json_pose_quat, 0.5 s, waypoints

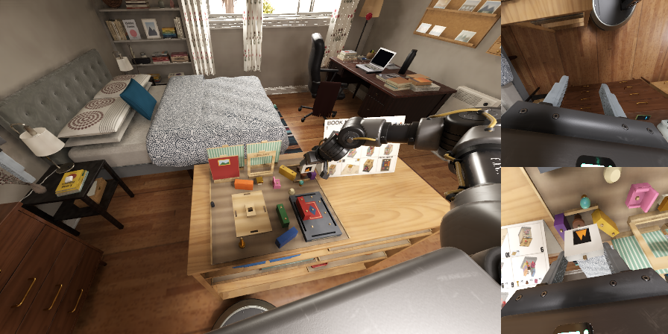R 599 -433 153, 51 -4 -86, 8 100 -1, 65. L 420 360 462, 0 0 -100, -90 44 0, 59. Base. Head -15 47. Camera 127 -21 719, 66 -18 -73, -26 -96 0
{"right": {"position": [0.599, -0.433, 0.153], "rotation": [0.263, 0.037, 0.964, -0.013], "gripper": 0.065}, "left": {"position": [0.420, 0.360, 0.462], "rotation": [0.001, 0.531, -0.847, 0.001], "gripper": 0.059}, "base": [0.000, 0.000, 0.000], "head": [-0.266, 0.812]}

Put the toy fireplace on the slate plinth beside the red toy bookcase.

{"right": {"position": [0.497, -0.395, 0.117], "rotation": [0.259, 0.044, 0.965, -0.010], "gripper": 0.055}, "left": {"position": [0.420, 0.361, 0.463]}, "base": [0.001, 0.000, 0.000]}
